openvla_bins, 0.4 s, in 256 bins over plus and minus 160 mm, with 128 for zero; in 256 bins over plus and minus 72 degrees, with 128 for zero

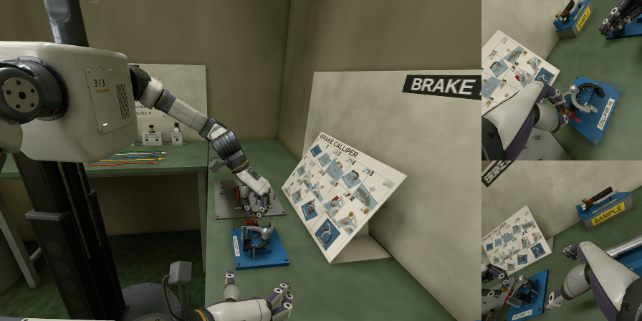R 32 247 432, 24 1 97, 96 12 -24, 96, tips 15 -12 123, 21 106 124, 4 106 125, -13 107 122, -28 104 102. L 42 157 653, -3 92 38, -91 -18 38, 8, tips 15 -36 124, 24 -60 125, 6 -59 125, -10 -43 56, -22 -41 51. Base. Camera 474, 2 -93 -37

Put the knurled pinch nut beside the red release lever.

128 128 128 128 128 128 255 128 128 128 128 128 128 128 128 128 128 128 128 128 128 128 129 130 129 128 128 128 0 128 128 128 128 128 128 128 128 128 128 128 128 128 128 128 128 128 128
